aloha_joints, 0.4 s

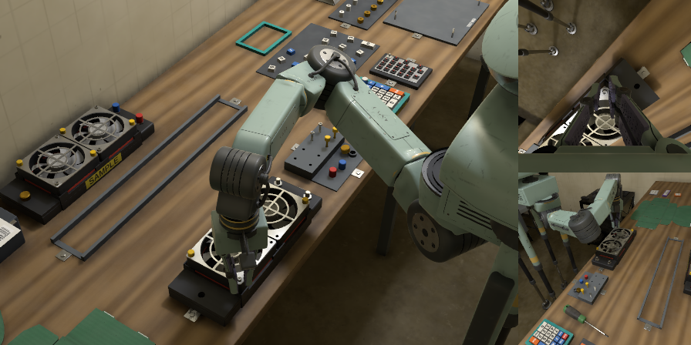R joints 25 101 -72 129 -70 97 -31, 489 230 80, 0 0 -100, 68 74 0, 14. Torso joints 575. Base. Camera 20 813 1025, 43 -59 -68, -80 -60 1
[0.441, 1.755, -1.252, 2.252, -1.228, 1.695, -0.538, 0.11, 0.575, 0.000, 0.000, 0.000]

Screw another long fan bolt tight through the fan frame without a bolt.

[0.457, 1.742, -1.240, 2.265, -1.227, 1.706, -1.523, 0.11, 0.574, 0.000, 0.000, 0.000]
